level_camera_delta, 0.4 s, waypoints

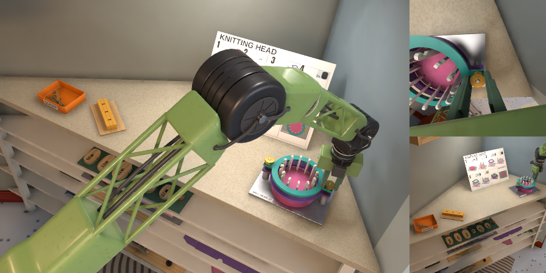R 410 922 754, 0 100 0, 96 0 -28, 26. Camera 1004, 4 70 72, 100 -5 0

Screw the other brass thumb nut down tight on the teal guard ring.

R501500500500499500515
